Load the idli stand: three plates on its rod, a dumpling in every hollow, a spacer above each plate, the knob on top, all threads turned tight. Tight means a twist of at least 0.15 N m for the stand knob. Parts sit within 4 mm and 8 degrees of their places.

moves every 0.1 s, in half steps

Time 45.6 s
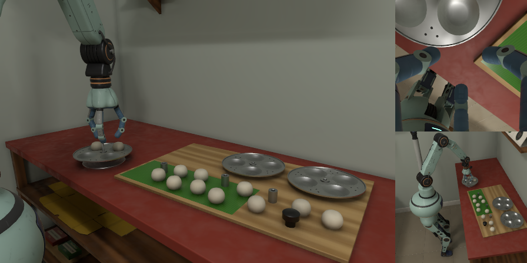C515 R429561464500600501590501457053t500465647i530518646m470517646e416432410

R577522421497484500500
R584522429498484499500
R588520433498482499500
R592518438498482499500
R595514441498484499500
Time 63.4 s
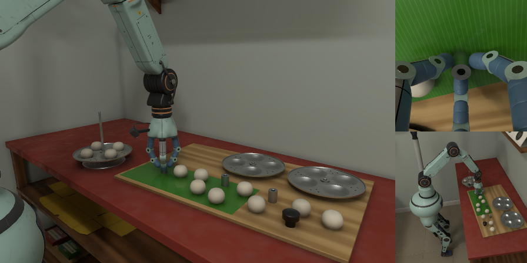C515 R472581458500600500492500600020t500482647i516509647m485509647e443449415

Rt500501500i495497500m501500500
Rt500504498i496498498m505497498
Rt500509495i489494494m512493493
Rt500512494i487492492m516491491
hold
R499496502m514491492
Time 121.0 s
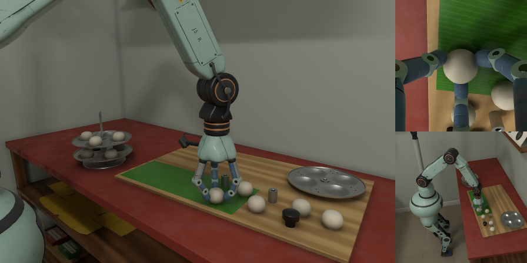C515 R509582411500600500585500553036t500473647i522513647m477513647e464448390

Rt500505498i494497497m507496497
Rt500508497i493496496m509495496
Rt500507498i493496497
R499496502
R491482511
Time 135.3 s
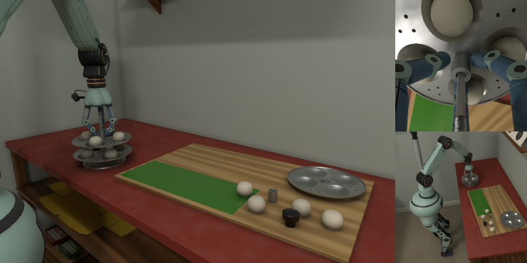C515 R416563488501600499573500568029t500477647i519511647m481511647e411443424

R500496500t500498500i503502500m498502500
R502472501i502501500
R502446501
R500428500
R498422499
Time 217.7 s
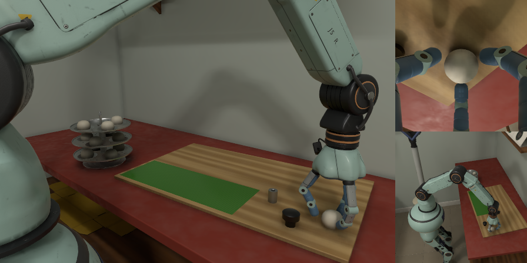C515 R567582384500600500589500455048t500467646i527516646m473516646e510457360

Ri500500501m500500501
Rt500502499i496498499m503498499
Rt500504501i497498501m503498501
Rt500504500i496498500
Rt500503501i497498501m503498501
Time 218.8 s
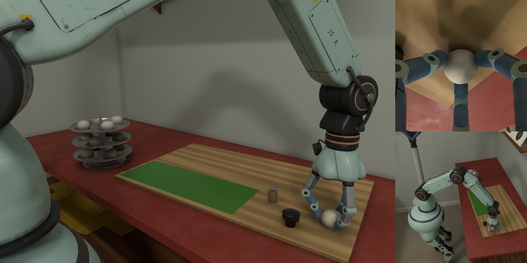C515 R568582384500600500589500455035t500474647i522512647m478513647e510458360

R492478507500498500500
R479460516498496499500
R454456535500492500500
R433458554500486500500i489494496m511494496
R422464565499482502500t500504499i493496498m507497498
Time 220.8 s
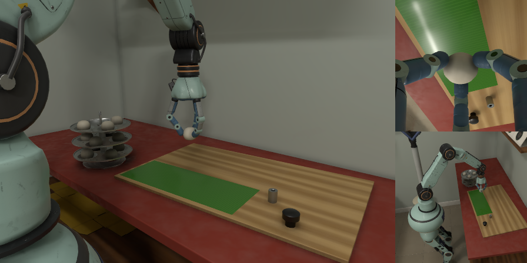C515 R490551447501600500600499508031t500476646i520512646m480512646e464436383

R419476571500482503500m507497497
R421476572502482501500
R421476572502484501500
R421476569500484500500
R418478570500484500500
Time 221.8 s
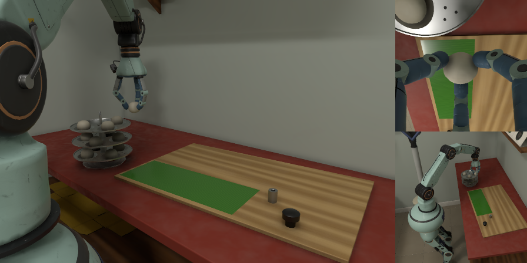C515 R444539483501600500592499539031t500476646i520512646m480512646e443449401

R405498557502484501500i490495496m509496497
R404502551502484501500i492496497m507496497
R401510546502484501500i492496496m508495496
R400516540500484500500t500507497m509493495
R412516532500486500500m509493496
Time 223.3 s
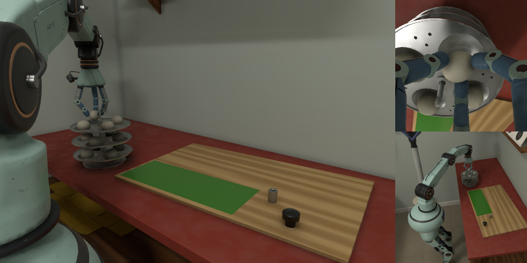C515 R407549499499600500577501564030t500476646i518511645m480512646e424476414

R500528500t500505498i495497498m506495497
R499514502t500502499i498499499m502498499
R500504500t500499500i501501500m499501500
Rt500497500i503502500m498502500
Rt500495500i504503500m496503500
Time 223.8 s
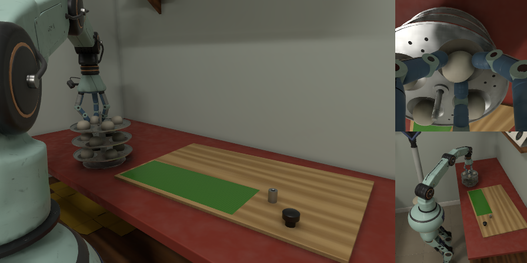C515 R407553499500600500577500564033t500474646i520512645m478513646e424477415

Rt500493500i507504500m494504500
Rt500495500i506503501
Rm496502500
R500496500t500503500i498499501m503498500
R503472500t500503501m503498501
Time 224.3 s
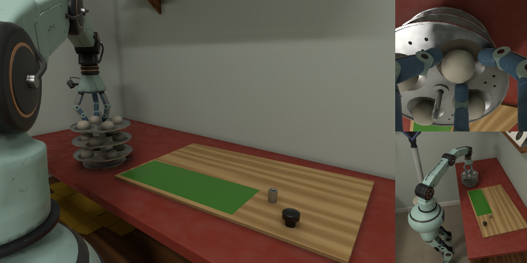C515 R407553499500600500577500564046t500468646i526515646m473516646e424477415

R511448496500502500500t500503501
R540440486500504500500t500504500i498499500m503498500
R570446474500508500500t500503499i496498499m504497498
R589456464500510500500t500502500i499499500m502499500
R595470453500510500500t500502500i496498499m504497499
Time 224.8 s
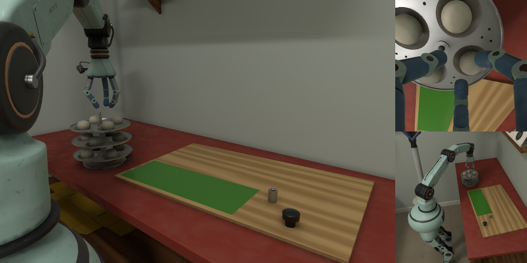C515 R421539494500600501580500560035t500474646i521513646m478513646e432461409

R595484446498510499500t500499501i501500501m499501501
R595494443497510500500t500500501m499500500
R593504442499512502500
R593510439500512500500t500501500
R590516437498510499500
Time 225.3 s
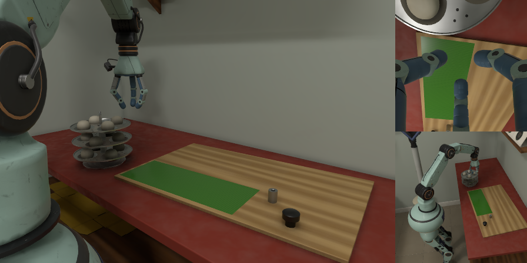C515 R447538479499600501586500551036t500474647i522512647m478513646e445445398

R588522435498510499500
R587528434498510499500
R587530434498510499500
R584532434498510499500
R584534431500510500500
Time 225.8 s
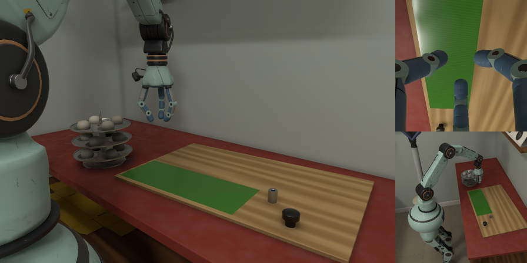C515 R471546462499600500590501543035t500474647i522512647m478513646e456439389

R583536433500510500500
R583536433498512499500
R581536435498512499500
R578536435500510500500
R580538433500510500500
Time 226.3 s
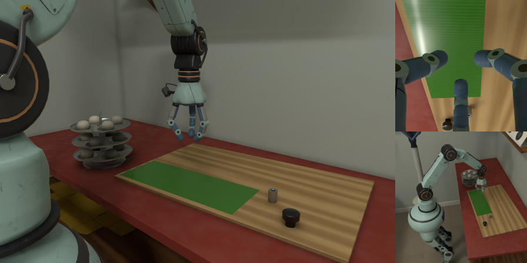C515 R494556444499600500594501533035t500474647i522512647m478513646e467438383

R583538433500510497500
R583534436500510497500
R584532434498510499500
R586528436498510499500
R587524437500510500500
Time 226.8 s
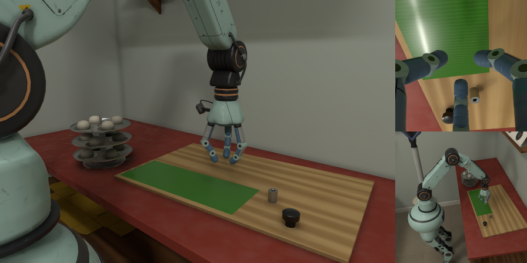C515 R518565426499600500597501524035t500474647i522512647m478513646e480441378

R590520437500512500500
R590516439500510497500
R580510449500508497500
R567506459498506499500
R539502477498504499500
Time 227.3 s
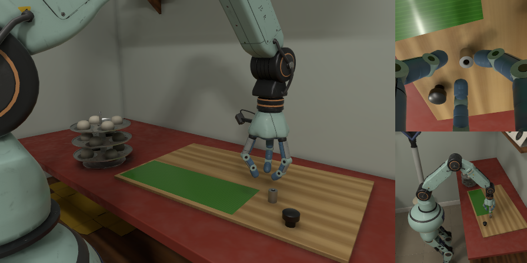C515 R541569412499600500599501516035t500474647i522512647m478513646e493446372

hold
R500500500
R498500499500500500500
hold
R500500500
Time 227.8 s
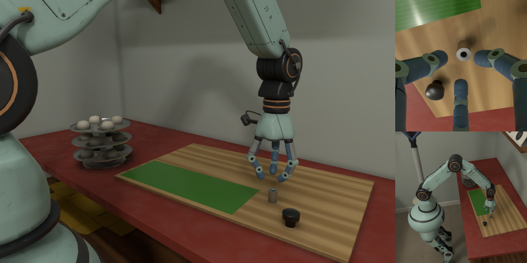C515 R542569411500600500599500515035t500474647i522512647m478513646e493446372

R500504503
R504520501
R508538499
R507546498500502500500
R503544500t500501499i499500499
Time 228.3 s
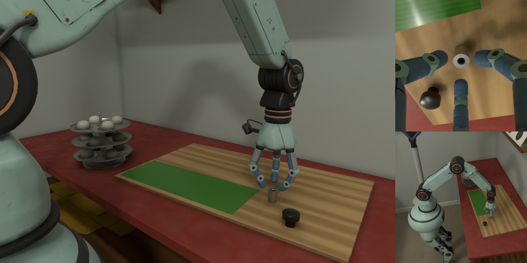C515 R543576411499600500599501514035t500474647i522512647m478513646e496451374

R500536500t500505498i494497497m505497498
R500528500t500502500i498499500m503499500
R500514500t500505499i493496498m506497498
Rt500509497i488493495m511494495
R500500500t500502499i498499499m502499499
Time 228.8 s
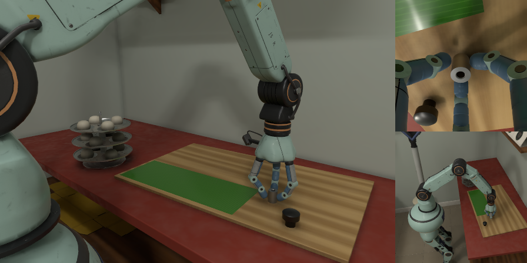C515 R543582411500600500599500514021t500480645i515509644m484510644e498454375

Rt500504498i495497498m505497498
Rt500508497i491495496m510494496
Rt500512495i486492493m514492493
hold
R495490503m513492493
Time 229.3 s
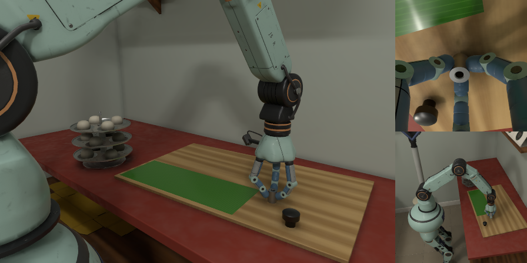C515 R544582411500600500599500514016t500483644i513507644m486509644e499454375

R483474512
R461462525500498500500
R436460544
R419462555500496500500
R415466557
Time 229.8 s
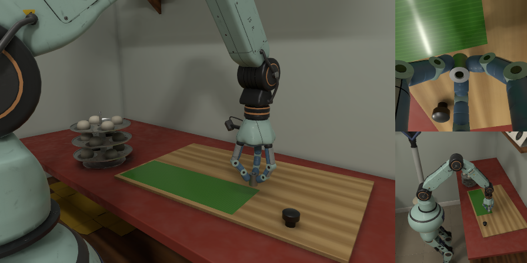C515 R531573419500600500599500516016t500483644i512507644m486509644e489447378

R414466559500496500500
R417468559
R415468560499496502500t500511495i489494494m513490492
R415470560
R415468560502496501500t500511495m512489492
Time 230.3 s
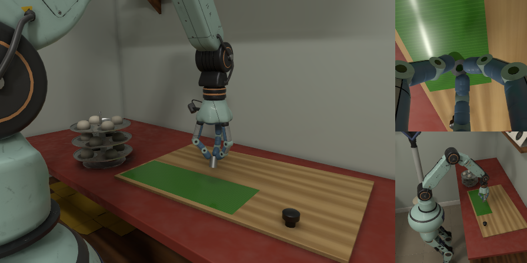C515 R507564435500600499598500519013t500483644i510506643m487509644e474441383

R417468559
R415468560500498500500
R415468560500496500500m512488492
R415468557
R413466553500496503500
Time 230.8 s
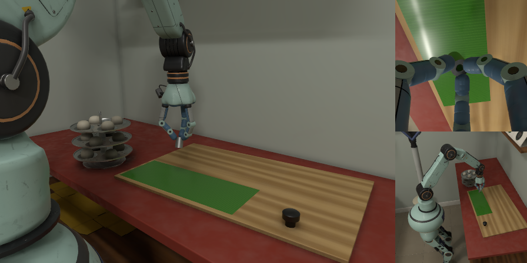C515 R483556451501600500598499522013t500483644i510506643m487509644e461438387

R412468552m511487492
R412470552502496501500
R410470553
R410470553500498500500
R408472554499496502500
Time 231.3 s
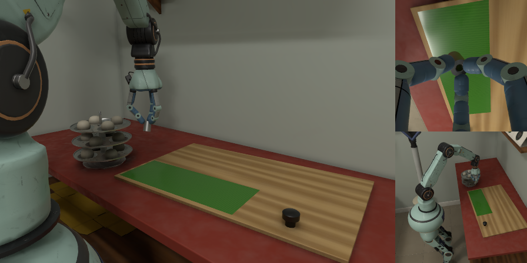C515 R458547465501600500597499525013t500483645i510506643m487508644e450439391

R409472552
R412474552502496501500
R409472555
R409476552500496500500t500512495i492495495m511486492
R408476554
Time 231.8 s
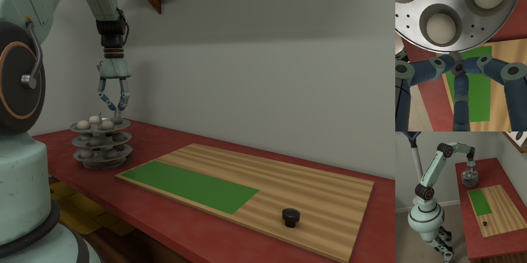C515 R432539479500600500596500529013t500483645i510506643m487508644e438445398

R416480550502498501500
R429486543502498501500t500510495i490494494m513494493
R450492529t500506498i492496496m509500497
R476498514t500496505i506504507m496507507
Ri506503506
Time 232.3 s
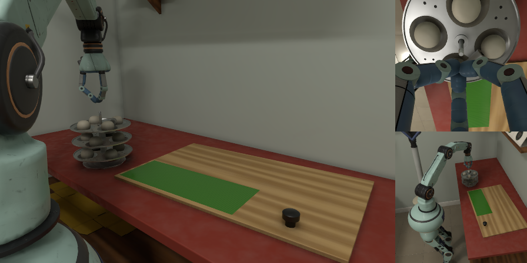C515 R416536488500600500595500530000t500490643i505504642m492501642e430454404

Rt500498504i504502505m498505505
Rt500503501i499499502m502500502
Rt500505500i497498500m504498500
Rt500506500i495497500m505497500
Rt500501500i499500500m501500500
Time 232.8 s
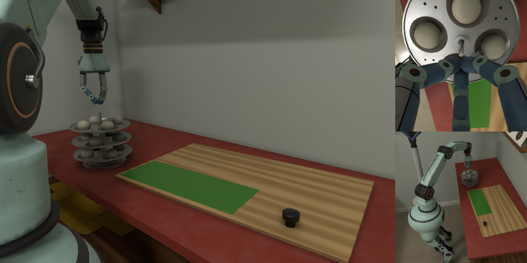C515 R416536488500600500595500530001t500491647i507504647m492505647e430454404

Rt500485500i513508500m487507500
Rt500477499i524514499m477513499
Rt500475499
Rm485509500
Rt500492500
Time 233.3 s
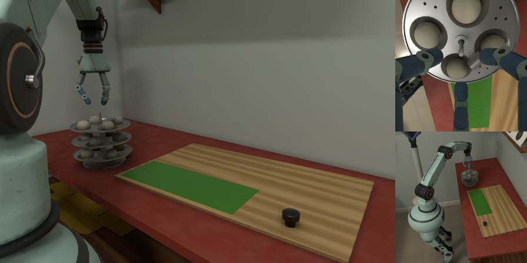C515 R416536488500600500595500530050t500467646i529517646m472516647e430454404

hold
hold
hold
hold
R503502497500490500500t500501500i499499500m502499500
R505502494500478500500t500506499i492495498m508495498
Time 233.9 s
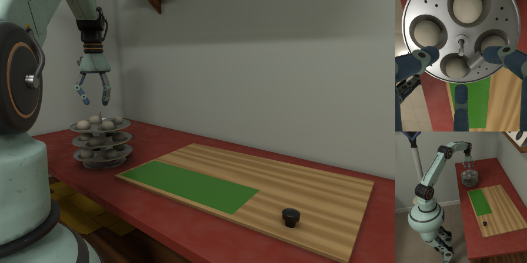C515 R416536487500600500594500535055t500464647i531518646m470518647e430454404

R508502491500470500500t500504499i496497499m505497499
R507502488500466500500t500509498i489494497m511494497
R507504488500466500500t500498501i503502501m496502501
R509504489500464500500t500497501
R509502489498464499500
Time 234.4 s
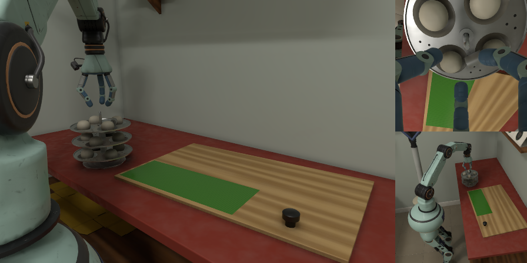C515 R418537485500600500578500563048t500467646i528516646m472516646e431451402

R509502489498466499500
R509504489499466502500
R508504491499466502500
R509504489500464500500
R509502489500464500500
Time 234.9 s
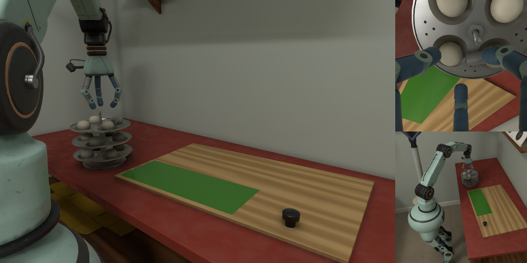C515 R421538482500600500552500585052t500466647i529517646m471517647e432448400

R509502489500466500500
R508504491500466500500
R507504488500464500500
R509502489500464500500
R509502489500466500500
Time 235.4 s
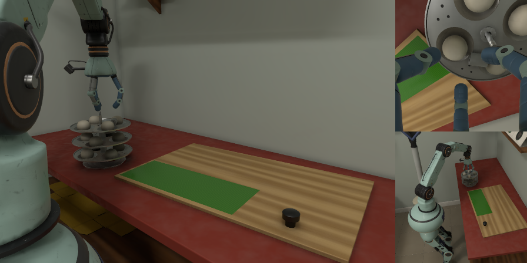C515 R423539479500600500521500598052t500466647i529517646m471517647e434445398

R509504489500466500500
R508504491498470499500
R505502494498476499500
R503502497500488500500
R501500498
